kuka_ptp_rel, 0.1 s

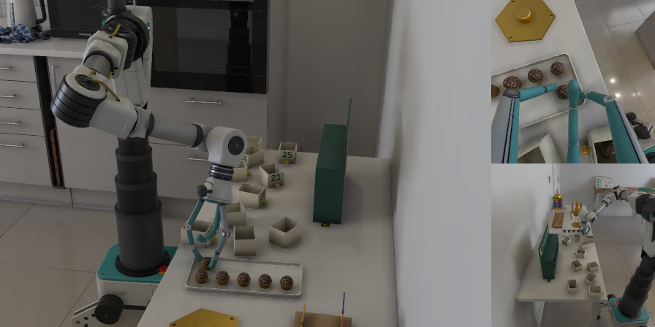R joints 75 90 -104 124 59 -89 -88, 325 -583 18, -17 -41 -90, -65 73 -21, 46, tips 0 -43 200, 3 1 197, 37 -21 137. Torso joints 356. Base. Camera 552 -1852 879, -9 90 -42, 100 10 0

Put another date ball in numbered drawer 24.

GRIP(45.1)
SET_thumb({thumb_x 0.0, thumb_y 3.1, thumb_z -0.7})
